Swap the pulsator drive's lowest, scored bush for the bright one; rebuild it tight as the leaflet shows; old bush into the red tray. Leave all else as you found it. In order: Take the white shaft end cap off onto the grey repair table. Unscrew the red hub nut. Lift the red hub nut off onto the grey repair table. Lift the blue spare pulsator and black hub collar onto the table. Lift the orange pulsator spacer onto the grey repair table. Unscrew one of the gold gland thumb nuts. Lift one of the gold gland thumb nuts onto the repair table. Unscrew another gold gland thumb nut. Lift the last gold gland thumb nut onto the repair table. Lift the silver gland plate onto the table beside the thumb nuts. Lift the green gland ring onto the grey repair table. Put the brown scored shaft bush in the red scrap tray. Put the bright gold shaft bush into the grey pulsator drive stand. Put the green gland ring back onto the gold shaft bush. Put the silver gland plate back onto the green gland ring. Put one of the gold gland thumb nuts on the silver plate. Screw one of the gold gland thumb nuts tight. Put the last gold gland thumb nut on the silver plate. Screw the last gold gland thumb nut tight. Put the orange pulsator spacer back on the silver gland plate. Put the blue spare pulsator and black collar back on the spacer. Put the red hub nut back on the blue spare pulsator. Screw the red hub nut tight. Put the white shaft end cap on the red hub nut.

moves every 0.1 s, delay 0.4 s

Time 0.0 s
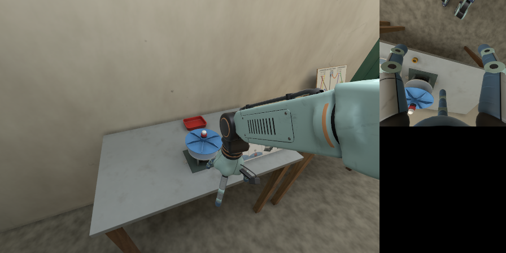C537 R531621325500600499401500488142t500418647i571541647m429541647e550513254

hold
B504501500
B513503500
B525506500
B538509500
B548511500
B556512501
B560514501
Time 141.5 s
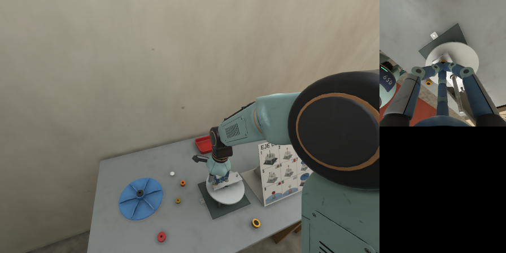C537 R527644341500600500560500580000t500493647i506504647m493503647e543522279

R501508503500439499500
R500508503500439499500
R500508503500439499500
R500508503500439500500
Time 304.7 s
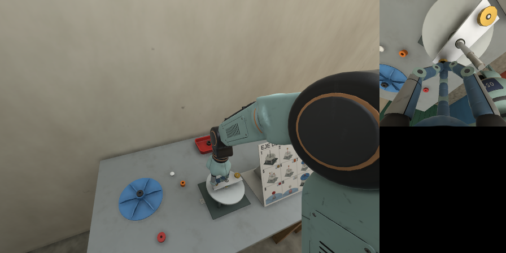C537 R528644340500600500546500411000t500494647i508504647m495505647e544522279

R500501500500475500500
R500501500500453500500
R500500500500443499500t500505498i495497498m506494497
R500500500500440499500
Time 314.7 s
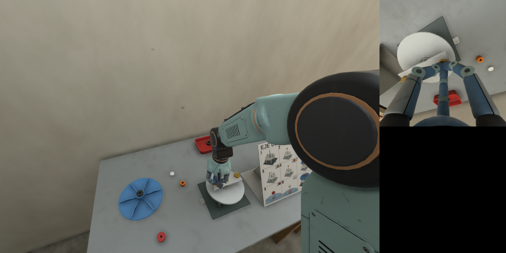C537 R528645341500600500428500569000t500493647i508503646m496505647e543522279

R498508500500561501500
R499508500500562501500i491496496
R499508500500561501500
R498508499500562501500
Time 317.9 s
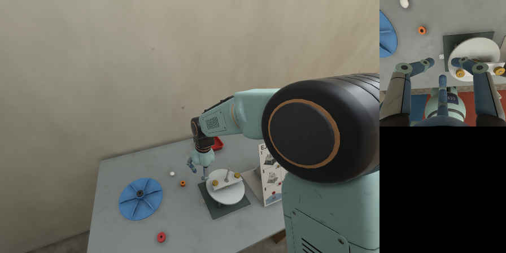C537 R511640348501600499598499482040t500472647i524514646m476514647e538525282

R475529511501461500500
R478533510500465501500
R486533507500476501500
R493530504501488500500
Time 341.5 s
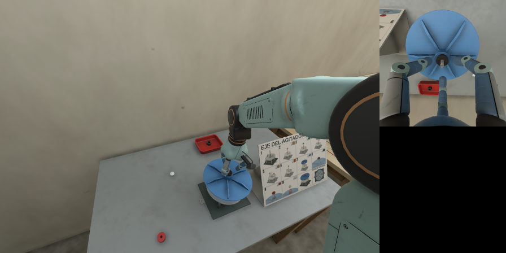C537 R540626345500600500401500515049t500468646i529516647m472516647e548518270

R458518473
R459518473
R459519473
R459519473
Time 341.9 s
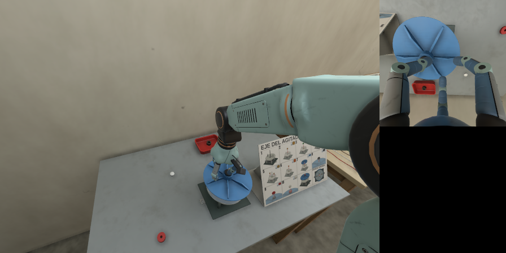C537 R528625337501600500401500514049t500468646i529516647m472516647e547516265

R459519473499501501500
R458518473
R458519472
R458519472
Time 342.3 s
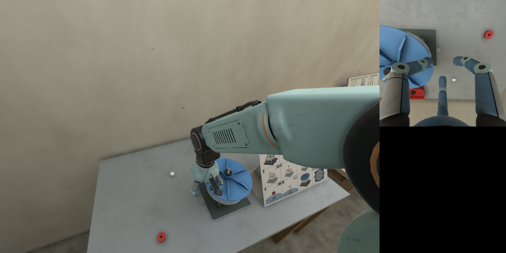C537 R510633325501600501401500515049t500468646i529516647m472516647e543516264

R460522473500501501500
R462526475
R468532480
R475540485
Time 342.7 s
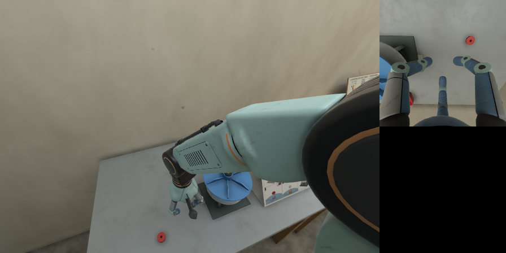C537 R493641313501600500401501516049t500468646i529516647m472516647e535518267

R484541490
R492537495
R497528498
R499519499
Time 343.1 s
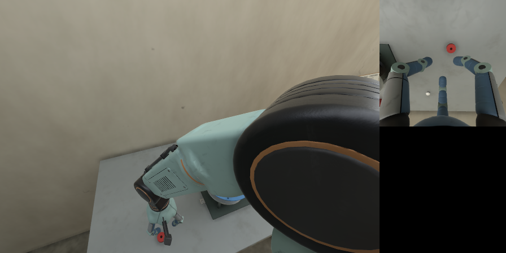C537 R477652302501600500401501517049t500468646i529516647m472516647e523523270

R500510500500500501500
R500504500
hold
R500501500
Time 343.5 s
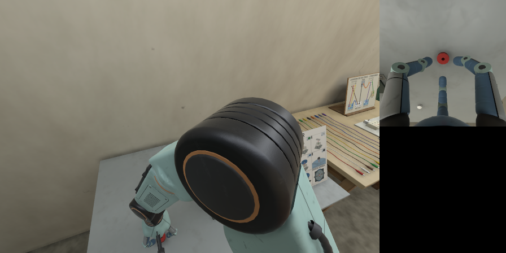C537 R473667299501600500402501517049t500468646i529516647m472516647e512531276

hold
hold
hold
R500509501i499500500m501500500
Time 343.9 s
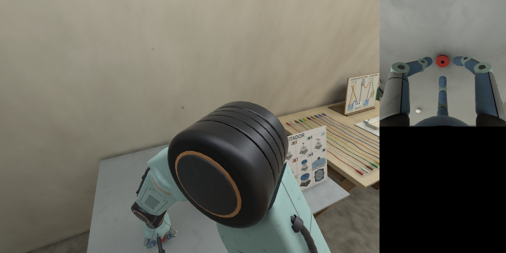C537 R472670299500600500402500517049t500468646i529516647m472516647e511532278

R500518501
R500518500
R500512500
R500507500
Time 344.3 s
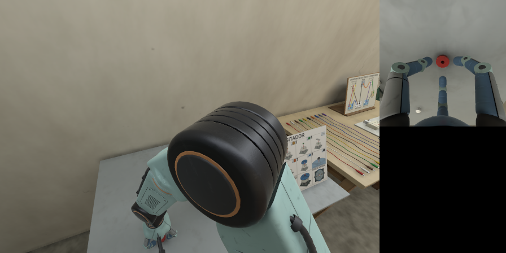C537 R472671299500600500402500517049t500468646i529516647m472516647e511532278

hold
Rt500501500
hold
R500501500
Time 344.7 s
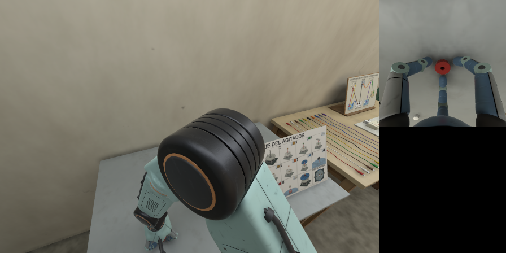C537 R473677299500600500402500517048t500468646i528516647m473516647e507536281

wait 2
Rt500504500i495498500m505497500
hold
Rt500504500i495498500m505497500
Rt500504501i496497500m505497500
Rt500504500i496497500m505497500
Rt500505500i496497500m505497500
Rt500506500i495498500m505497500
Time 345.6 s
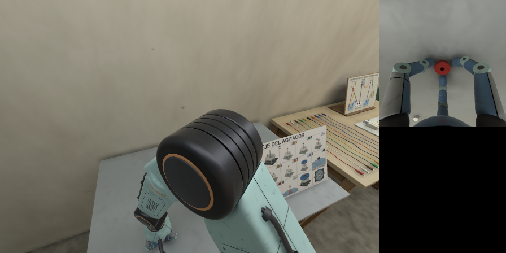C537 R472678299500600500402500517041t500472646i525515647m475514647e507537281

Rt500501500i495498500m503498500
Rt500505498i493496497m508495496
Rt500511495i486492493m515491492
Rt500516493i481489489m521489488
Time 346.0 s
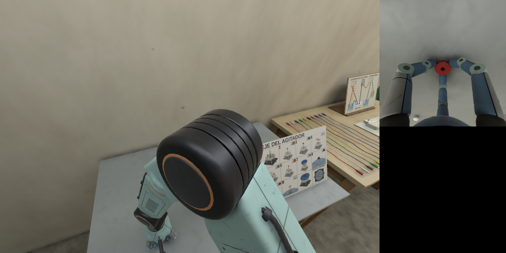C537 R472678299500600500402500517031t500476647i521512647m480512647e507537281

Rt500515493m520489489
R500498500
R500494500
R500492500
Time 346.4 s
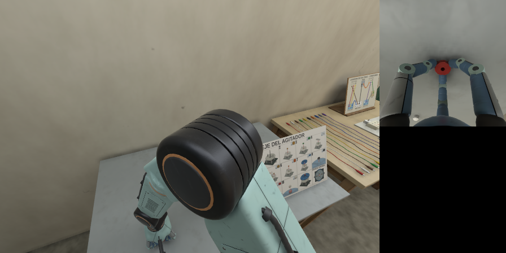C537 R472678299500600500402500517028t500477647i519511647m482510647e507537281

R500494500
R500497500
hold
R500499500
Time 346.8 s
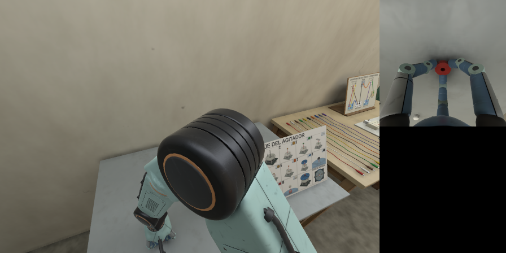C537 R472676299500600500402500517027t500478646i519510646m482511647e507536281

hold
hold
R500490501
R501479501
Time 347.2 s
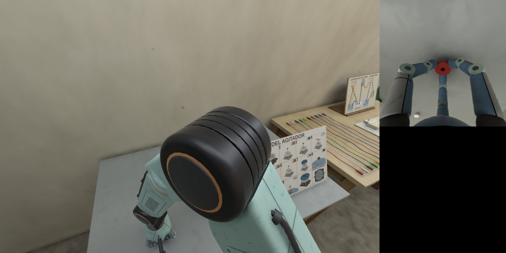C537 R472675299500600500402500517027t500478646i519510646m482511647e508535280

R505468503
R510460506
R517458511
R524459516i481492490m519488489
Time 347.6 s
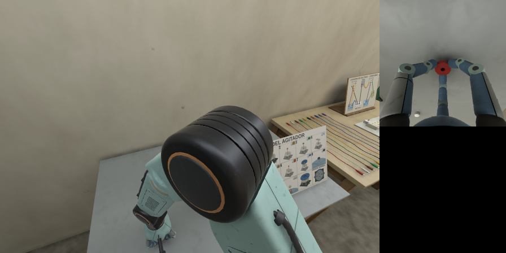C537 R473673299500600500402500517027t500478646i519510646m482511647e509534279

R530464520
R534470522500501499500
R536472524
R537473524
